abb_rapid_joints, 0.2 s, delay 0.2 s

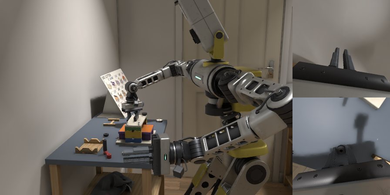R joints 58 84 -76 101 -97 73 -97, 362 -452 15, 0 0 -100, 91 42 0, 26. L joints 54 96 -97 131 -58 -54 43, 429 369 169, 100 0 0, 0 0 100, 13. Torso joints 378. Base. Camera 457 1155 511, -11 -97 -21, -99 11 -2
T_ROB_R: MoveAbsJ [57.6,84.2,-75.7,101.4,-97.0,73.1,-97.0], vmax, fine, tool0;
T_ROB_R: g_MoveTo 26.2;
T_ROB_L: MoveAbsJ [53.6,95.7,-96.8,131.4,-58.2,-53.5,43.1], vmax, fine, tool0;
T_ROB_L: g_MoveTo 13.1;
Set_torso [378.5];
Set_base [0.0,0.0,0.0];

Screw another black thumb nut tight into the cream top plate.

T_ROB_R: MoveAbsJ [61.8,86.6,-71.1,105.6,-94.2,81.6,-98.1], vmax, fine, tool0;
T_ROB_R: g_MoveTo 0.0;
